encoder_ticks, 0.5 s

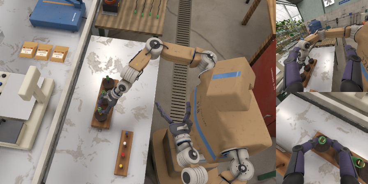R joints 100 22 -97 77 -56 -17 -143, 622 -158 162, 62 16 -77, 25 -97 0, 15, tips 0 -16 146, 0 16 146. L joints 79 35 -33 135 -48 5 -171, 279 -11 462, 4 -100 -7, -97 -2 -25, 126, tips 0 75 146, 0 -74 147. Torso joints 459. Base. Camera 520 392 1387, -9 -46 -88, -99 12 4
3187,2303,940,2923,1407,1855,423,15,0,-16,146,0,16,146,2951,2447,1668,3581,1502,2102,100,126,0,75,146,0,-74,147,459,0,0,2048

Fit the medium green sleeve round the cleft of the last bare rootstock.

3183,2303,938,2924,1411,1852,422,0,0,-9,144,0,6,143,2962,2470,1672,3581,1486,2118,121,126,0,75,146,0,-74,147,459,0,0,2048
